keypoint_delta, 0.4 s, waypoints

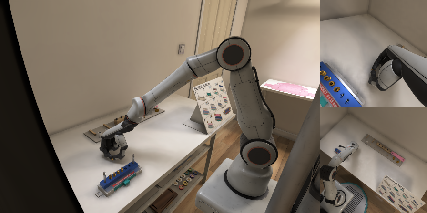R -177 598 703, 4 96 -27, -92 14 36, 0, tips 24 54 155, 26 78 157, 10 63 93, -14 59 83, -31 58 75. Base. Camera 1406, 3 41 91, 100 -7 0

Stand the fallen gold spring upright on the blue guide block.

R490495483520506534521507536t500504499i501496498m500501497r500502497l500501497 B500500500
